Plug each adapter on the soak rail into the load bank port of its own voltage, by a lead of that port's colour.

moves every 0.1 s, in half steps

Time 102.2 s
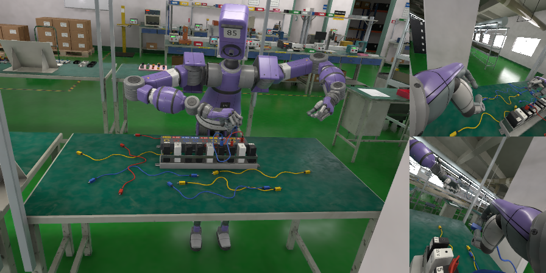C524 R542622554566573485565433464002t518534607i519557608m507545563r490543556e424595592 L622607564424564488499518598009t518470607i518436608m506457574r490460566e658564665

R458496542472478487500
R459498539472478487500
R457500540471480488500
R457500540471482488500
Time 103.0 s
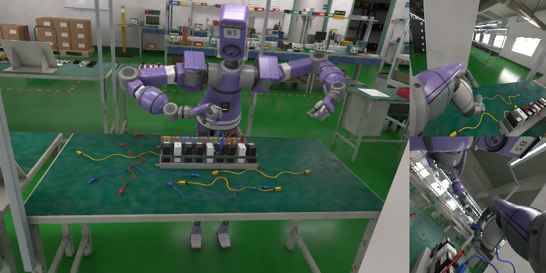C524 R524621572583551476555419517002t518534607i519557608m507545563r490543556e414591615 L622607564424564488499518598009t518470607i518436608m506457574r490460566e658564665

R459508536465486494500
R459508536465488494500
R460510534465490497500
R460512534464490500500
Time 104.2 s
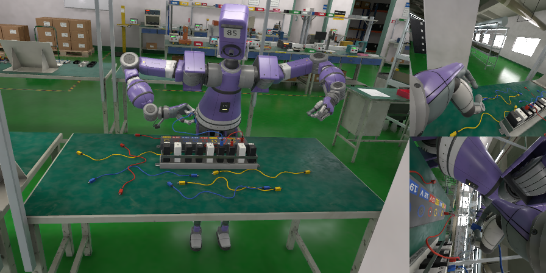C524 R498630593588527460548464580002t519534607i519557608m507545563r490543556e411577635 L622607564424564488499518598009t518470607i518436608m506457574r490460566e658564665

R465540528466498513500
R467550526467500515500
R471558521471500514500
R479560516479498512500
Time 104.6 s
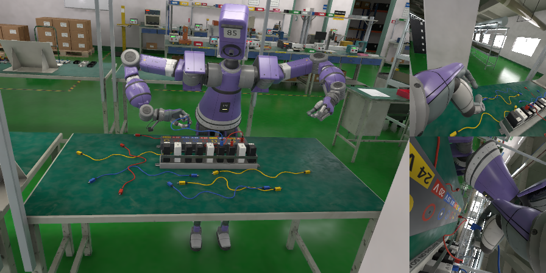C524 R491641598585525454550490586002t519534607i519557608m507545563r490543556e412574639 L622607564424564488499518598009t518470607i518436608m506457574r490460566e658564665

R488556508488500508500
R493542504494500506500
R497526502
R501512502
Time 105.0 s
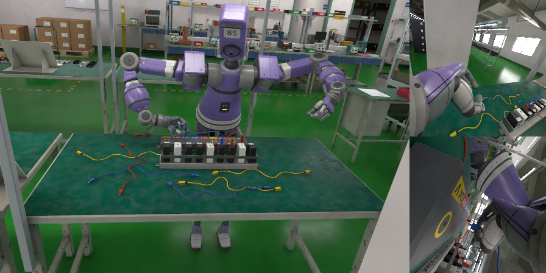C524 R489650600584525453549497587002t519534607i519557608m507545563r490543556e411577635 L622607564424564488499518598009t518470607i518436608m506457574r490460566e658564665

hold
hold
hold
hold
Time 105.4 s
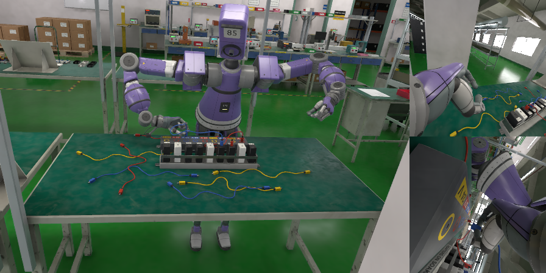C524 R489651600584526453549497587002t519534607i519557608m507545563r490543556e411577635 L622607564424564488499518598009t518470607i518436608m506457574r490460566e658564665

hold
hold
hold
hold
hold
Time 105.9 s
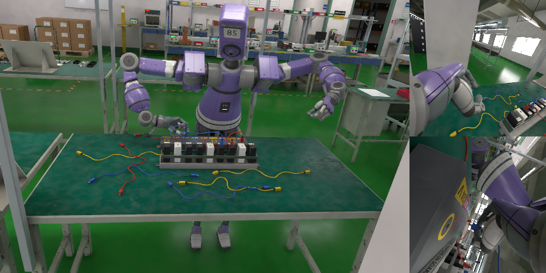C524 R489651600584526453550497587002t519534607i519557608m507545563r490543556e411577635 L622607564424564488499518598009t518470607i518436608m506457574r490460566e658564665

R499502498496500501500
R499506498491500501500
R500510500487500502500
R500512500487500502500
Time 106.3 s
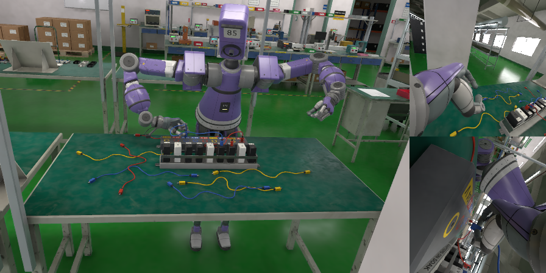C524 R489652599584523451550504587002t519534607i519557608m507545563r490543556e411578635 L622607564424564488499518598009t518470607i518436608m506457574r490460566e658564665

R500512500491500501500
R500512500496500501500i504482486
R502510499
R502506499
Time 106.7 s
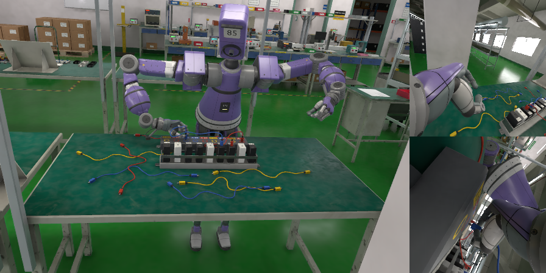C524 R489654599584522450549506587002t520534607i519556607m507545563r490543556e411579634 L622607564424564488499518598009t518470607i518436608m506457574r490460566e658564665

R500504500
R498504501
R500504500
R500506500
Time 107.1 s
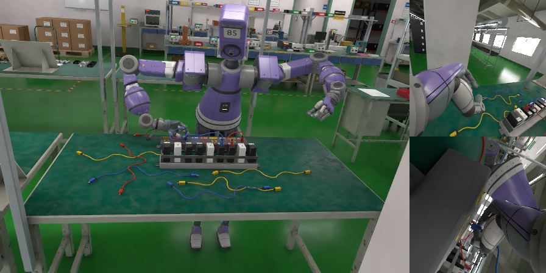C524 R489655599584521450549506587002t520534607i519556607m507545563r490543556e411580633 L622607564424564488499518598009t518470607i518436608m506457574r490460566e658564665

hold
R497508499
hold
R497506499
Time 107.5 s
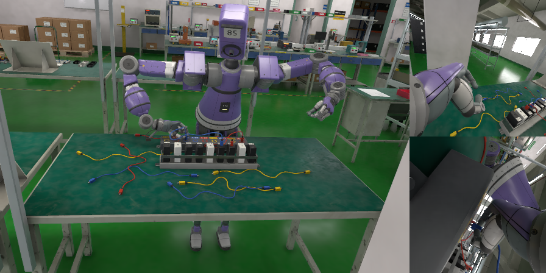C524 R489656599584521450549506587002t519534607i519556607m507545563r490543556e411580633 L623607564424564488499518598009t518470607i518436608m506457574r490460566e658564665

hold
hold
hold
R498504497
R498506497
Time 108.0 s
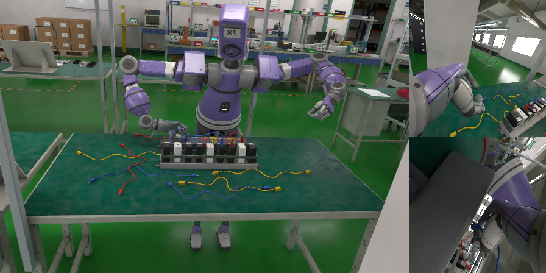C524 R489656599584521450549506587002t519534607i519556607m507545563r490543556e411580632 L623607564424564488499518598009t518470607i518436608m506457574r490460566e658564665

R496508498
R496510498
R495512496
R495512496
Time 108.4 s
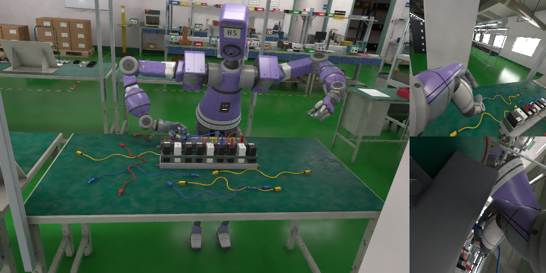C524 R489657599584521451549506587002t519534607i519556607m507545563r490543556e411581632 L623607564424564488499518598009t518470607i518436608m506457574r490460566e658564665

R495512496
R495514496
R495514496
R493514497499502503500
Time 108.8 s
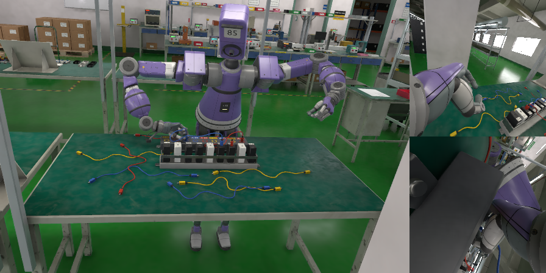C524 R490658599584521451549506587001t518534607i519556607m507545563r490543556e411582631 L623607564424564488499518598009t518470607i518436608m506457574r490460566e658564665

R492514496
R492514496t503518488i504482488
hold
R491512494
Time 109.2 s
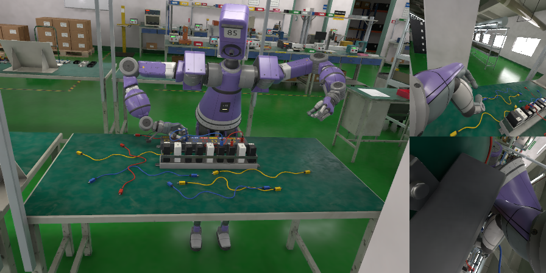C524 R490658599584522450550506587001t516535606i518557608m507545563r490543556e411582631 L623607564424564488499518598009t518470607i518436608m506457574r490460566e658564665

hold
hold
R495506496t503514492i503485491
R498500497500502500500t502510495i502489494
R498496497t502507496i501491496
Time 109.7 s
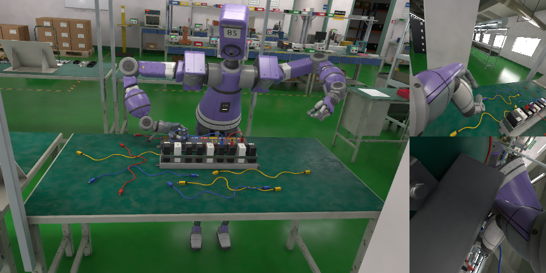C524 R490658599584522450550506586001t516535606i518557608m507545563r490543556e411582631 L623607564424564488499518598009t518470607i518436608m506457574r490460566e658564665

R499494498t502505497i502493496
Rt501504498i501494497
Rt500503498i501495497
Rt499502498i500496498m500500501r500500501
R501498497t499502499m500500502r500500502
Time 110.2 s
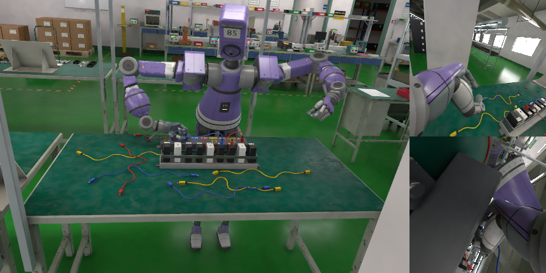C524 R489658599584522450550506586002t518534606i518557608m507545563r490543556e411581631 L622607564424564488499518598009t518470607i518436608m506457574r490460566e658564665

Ri501497498m500499503r500499502
Rt499501499m500499503r500499502
Rm500499503r500499502
Rm500500503r500499502
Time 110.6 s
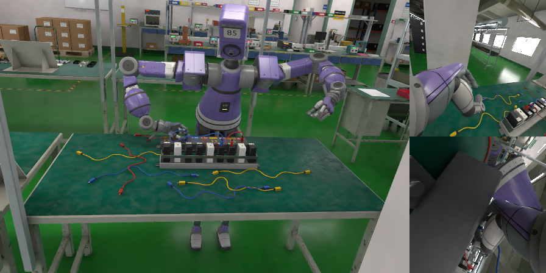C524 R490657599584521450550506586002t518534606i519558608m507544566r490542559e411581631 L622607564424564488499518598009t518470607i518436608m506457574r490460566e658564665

Ri500497499m500500501
Rt499500500i500499500m500500499r500500499
Rt500499500i500501500
Rt500498500i500501500
Rt500498500i500502499
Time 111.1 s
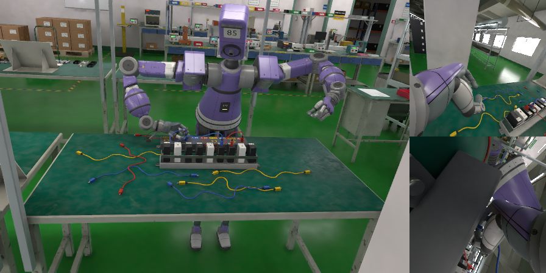C524 R490657599584521450550506586004t518533606i519559608m507544566r490541559e411581631 L622607564424564488499518598009t518470607i518436608m506457574r490460566e658564665

Rt500497500i500502499
Rt500497500i500504500
Rt500498500r500500501
R498498501i499503500m500500504r500499504
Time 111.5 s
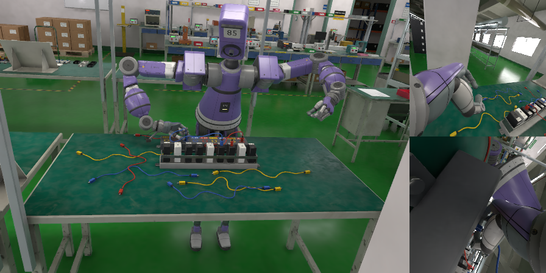C524 R490657599584522450550506586009t518530606i518563608m507544566r490541559e411581631 L622607564424564488499518598009t518470607i518436608m506457574r490460566e658564665

R492488505i499501500m500500506r500499505
R485478510m500500506r500499505
R480470513r500500504e502474532
R478468514m500500502e504476536
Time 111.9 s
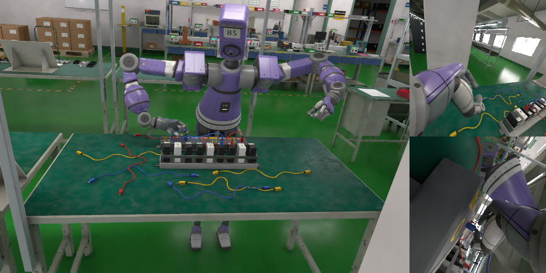C524 R487653601584522450550506586009t518530606i518564608m507543573r490540565e411577636 L622607564424564488499518598009t518470607i518436608m506457574r490460566e658564665

R483474511
R489482505
R494492502
R498498501
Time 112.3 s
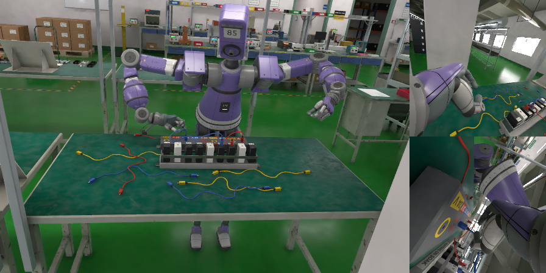C524 R484649602584522450550506586009t518530606i518564608m507543574r490540566e412573640 L622607564424564488499518598009t518470607i518436608m506457574r490460566e658564665

hold
hold
hold
R488488500t500499501i500501500
R476474499502502499500
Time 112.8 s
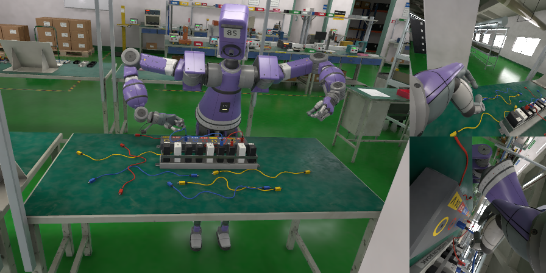C524 R482647602584522450550506586010t518529606i518565608m507543574r490540566e412573641 L622607564424564488499518598009t518470607i518436608m506457574r490460566e658564665

R464460493504506495500t500499500
R457448485506510494500
R460444476511516491500
R466442467515522486500
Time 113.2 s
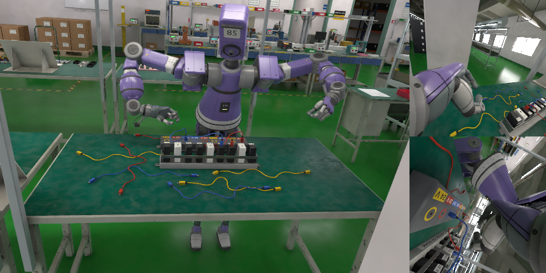C524 R473636598580521443559497581011t518528606i518565608m507543574r490540566e414566648 L622607564424564488499518598009t518470607i518436608m506457574r490460566e658564665

R478448462516524485500
R488456460518524483500
R495464460520524482500
R498468461521522484500
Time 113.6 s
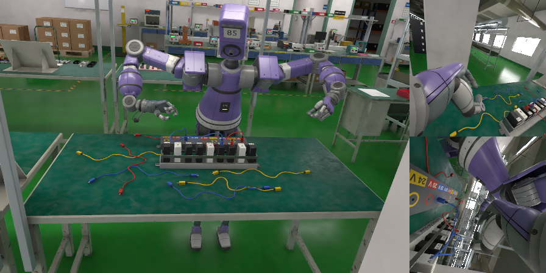C524 R471626589571521433571479568011t518528606i518565608m507543574r490540566e415564650 L622607564424564488499518598009t518470607i518436608m506457574r490460566e658564665

R502470460522520486500
R507472460522520486500e501502504
R511476462522518486500e499504503
R510478465522516486500
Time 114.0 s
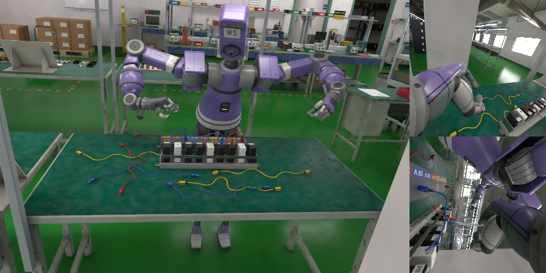C524 R472621580564526427576461552011t518528606i518565608m507543574r490540566e416563651 L622607564424564488499518598009t518470607i518436608m506457574r490460566e658564665

R510484472518514488500
R511488476515512490500
R508492483510508493500
R503494491505504497500
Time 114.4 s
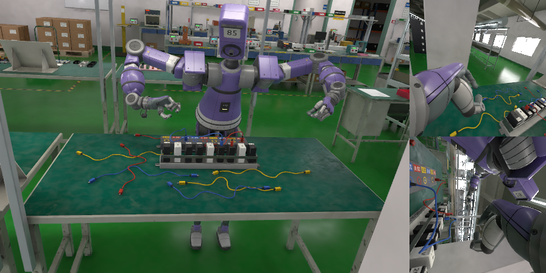C524 R474618575560530426576451542011t518528606i518565608m507543574r490540566e415563650 L622607564424564488499518598009t518470607i518436608m506457574r490460566e658564665

R502498496
hold
hold
hold
R500500500502500499500 B499501500
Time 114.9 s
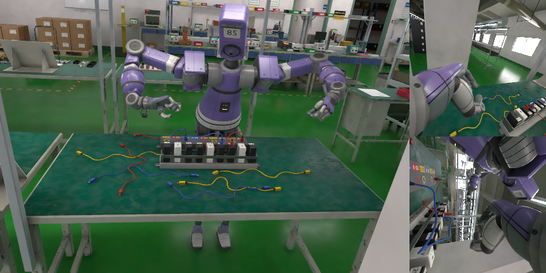C524 R474618575560530426576451541011t518528606i518565608m507543574r490540566e415563650 L622607564424564488499518598009t518470607i518436608m506457574r490460566e658564665

B496505500
B491511500
R502498503 B486517500
B481522500
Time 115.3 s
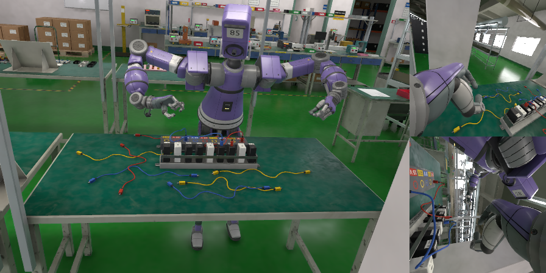C524 R479618580560530426576450541011t518528606i518565608m507543574r490540566e419563654 L627607569424564488499518598009t518470607i518436608m506457574r490460566e662564669

B478527500
B475531500
B473533499
B472534499
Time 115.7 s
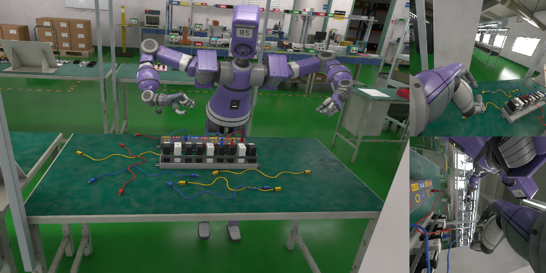C524 R491618593560530426576450541011t518528606i518565608m507543574r490540566e431563666 L640607581424564488499518598009t518470607i518436608m506457574r490460566e674564680

B471535500
B472534500
B473533500
B474532500
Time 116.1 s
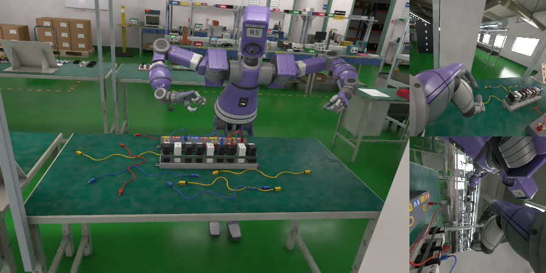C524 R505618607560530426576450541011t518528606i518565608m507543574r490540566e445563680 L653607596424564488499518598009t518470607i518436608m506457574r490460566e688564695

B477528500
B480525499
B484519499
B488514500
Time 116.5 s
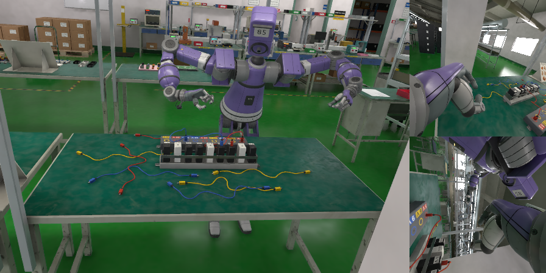C524 R514618616559530425576450541011t518528606i518565608m507543574r490540566e455563690 L663607605424564488500518598009t518470607i518436608m506457574r490460566e698564705

B493509500
hold
hold
hold
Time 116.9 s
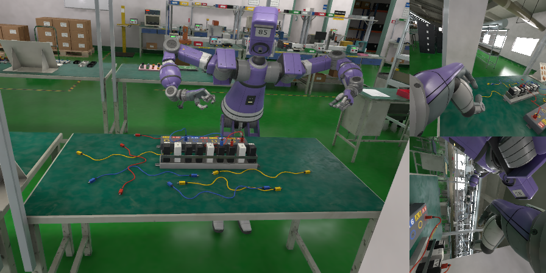C524 R515618617559530425576450541011t518528606i518565608m507543574r490540566e457563693 L664607606424564488500518598009t518470607i518436608m506457574r490460566e700564707

hold
hold
hold
hold
hold
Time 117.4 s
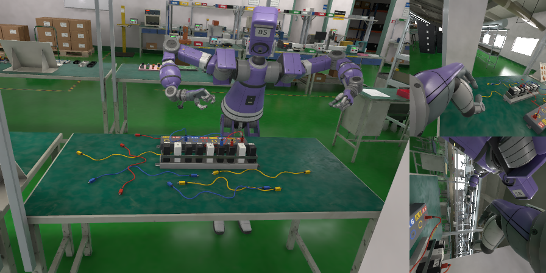C524 R515618617560530426576450541011t518528606i518565608m507543574r490540566e457563692 L664607606424564488500518598009t518470607i518436608m506457574r490460566e700564707

R503496493505502497500
R509492485511506495500
R514490474516510492500
R517486467521512488500
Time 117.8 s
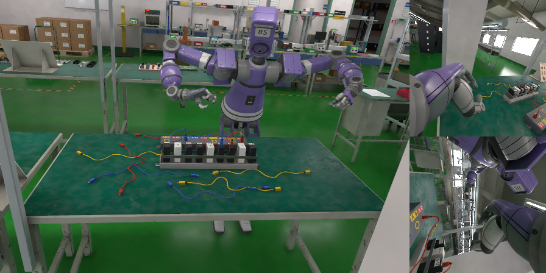C524 R517617614558533425576444534011t518528606i518565608m507543574r490540566e457563692 L664607606424564488500518598009t518470607i518436608m506457574r490460566e700564707

R522484461527514487500
R527484458530516487500
R529486457530516487500
R532486457530514487500
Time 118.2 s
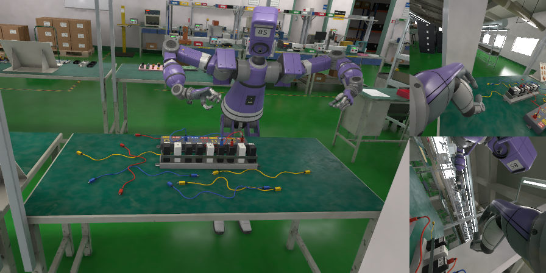C524 R522614605553544428573432512011t518528606i518565608m507543574r490540566e456564689 L664607606424564488500518598009t518470607i518436608m506457574r490460566e700564707

R534488456533514488500
R535490458533514488500
R536490457531514489500
R539490458532514491500
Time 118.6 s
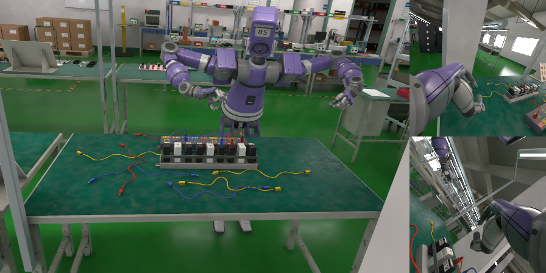C524 R530612596551557435566426487011t518528606i518565608m507543574r490540566e454568683 L664607606424564488500518598009t518470607i518436608m506457574r490460566e700564707

R542492455534514490500
R542494458532512491500
R529498471521508496500
R518498483511506498500
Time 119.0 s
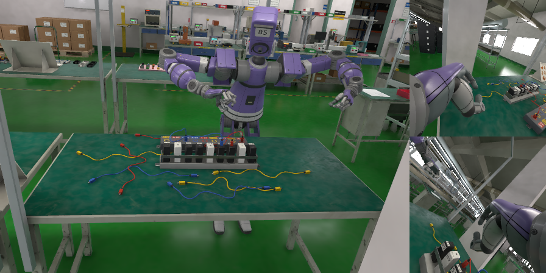C524 R538612588549568445560428465011t518528606i518565608m507543574r490540566e453575675 L664607606424564488500518598009t518470607i518436608m506457574r490460566e700563707

R512498490508504497500
R510498489508504497500
R511500488508504497500
R511500491508502497500e498526487
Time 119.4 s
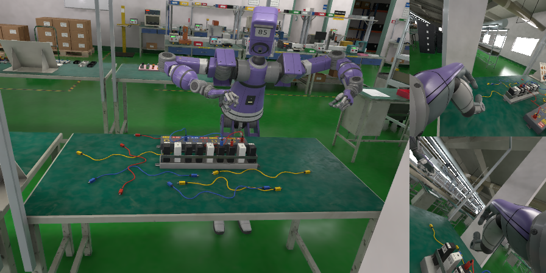C524 R541612586549570448558429459011t518528606i518565608m507543574r490540566e453580672 L664607606424564488500518598009t518470607i518436608m506457574r490460566e700564707

R512500492509502499500e500528488 Le500500500
R512500490509502499500e501528483 Le500500500
R520500482511504498500e504520469
R530500476518508498500
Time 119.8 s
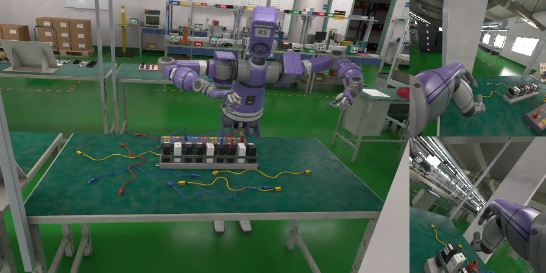C524 R544612583549573453556432453011t518528606i518565608m507543574r490540566e453585667 L664607606424564488500518598009t518470607i518436608m506457574r490460566e700564707

R533500474519508497500
R540500469524508496500e515488432 Le500498500
R551504462530512495500e525482414
R562508457533512495500e534480403
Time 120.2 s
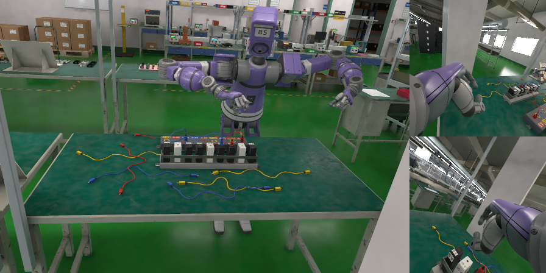C524 R553613577548580464550441437011t518528606i518565608m507543574r490540566e457583652 L664606606424564488500518598009t518470607i518436608m506457574r490460566e700563707

R570514457534512497500e544482399
R571514458532512498500e553482403
R572518460532512498500e558486409
R579524460532512498500e572490410
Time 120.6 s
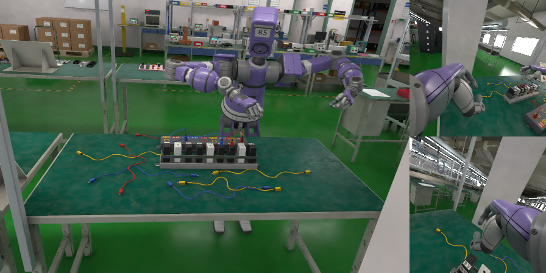C524 R569617568548586482543459419011t518528606i518565608m507543574r490540566e469579630 L664607606424564488500518598009t518470607i518436608m506457574r490460566e700564707

R582526461528512499500e575494417
R585532461526510500500e585494422
R588544466527510501500
R589538468523510499500
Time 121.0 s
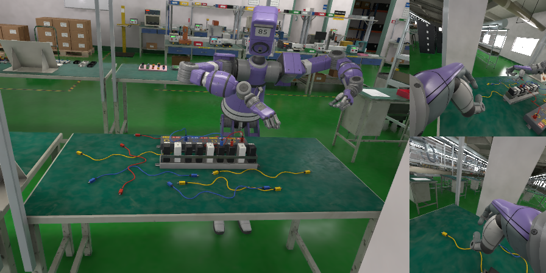C524 R588624560547588497536478409011t518528606i518565608m507543574r490540566e487578612 L664606606424564488500518598009t518470607i518436608m506457574r490460566e700563707

R587554472522508500500
R584556476517506501500e587522457
R582562479514506500500e591528464
R577570483513506501500e588538473
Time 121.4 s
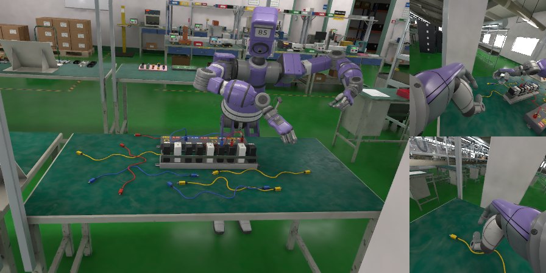C524 R607637555546588508531493405011t518528606i518565608m507543574r490540566e508584602 L664607606424564488500518598009t518470607i518436608m506457574r490460566e700564707

R572572486510506501500e582542482
R564584492509504499500e576550488
R553582494504502499500
R539576498503502501500
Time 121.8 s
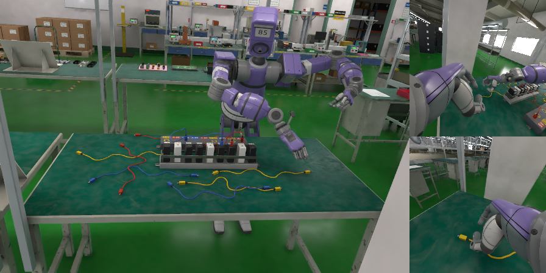C524 R622654553546588513528500404011t518528606i518565608m507543574r490540566e525594600 L664607606424564488500518598009t518470607i518436608m506457574r490460566e700563707

R526564500
R516550502
R508532502
R503516501
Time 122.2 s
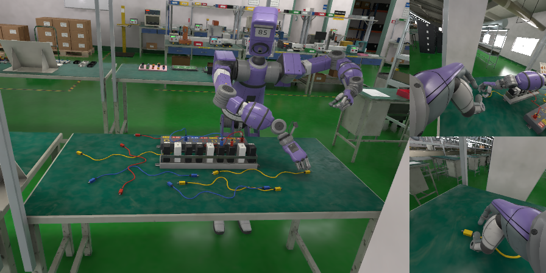C524 R626665553546588514528500404011t518528606i518565608m507543574r490540566e531601601 L664607606424564488500518598009t518470607i518436608m506457574r490460566e700563707

hold
hold
R500500500
hold
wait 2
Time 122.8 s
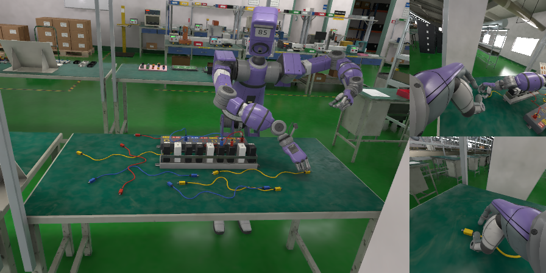C524 R626666553546588513528500404011t518528606i518565608m507543574r490540566e531602601 L664607606424564488500518598009t518470607i518436608m506457574r490460566e700563707

R514510503500498500500
R526520507500496500500e528506503
R527530509
R518532505
